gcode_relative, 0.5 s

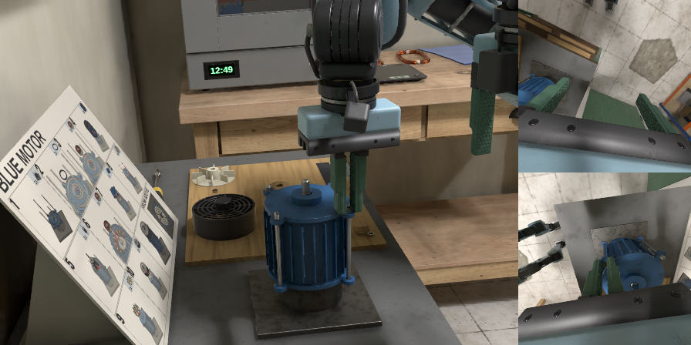R 547 -8 165, 1 0 -100, 99 -10 1, 9. L 431 144 251, 0 0 -100, 0 100 0, 110. Base. Camera 837 624 479, -25 -90 -36, -95 29 -6

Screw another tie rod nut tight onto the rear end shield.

T1 G91 G1 X0.0 Y-0.1 Z0.3 A0.0 B0.1 C1.4 S24.3
